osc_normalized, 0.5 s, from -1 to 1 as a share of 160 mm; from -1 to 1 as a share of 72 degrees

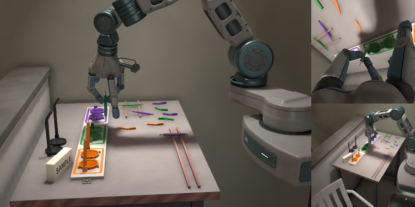R 529 -309 112, 5 -24 -97, 99 16 1, 6, tips 0 -13 158, 116 0 145, 0 12 158, -116 0 145. Base. Camera 657 936 494, -22 -93 -31, -97 23 0

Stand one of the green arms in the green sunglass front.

[0.233, -0.072, 0.021, -0.061, 0.000, -0.200, 1.00, 0.000, 0.000, 0.000, 0.000, 0.000, 0.000, 0.000, 0.000, 0.000, 0.000, 0.000, 0.000, 0.000, 0.000, 0.000]
